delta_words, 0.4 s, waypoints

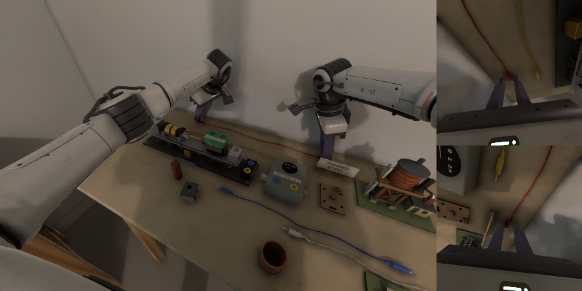R 346 386 395, 33 94 -2, 20 -5 98, 26. L -74 383 608, -29 90 33, -67 6 -74, 25. Base. Camera 411, 0 66 75, 100 0 0

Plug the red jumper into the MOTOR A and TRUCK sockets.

R right 1 down 13 tipaway 0 L right 1 down 13 B500500500
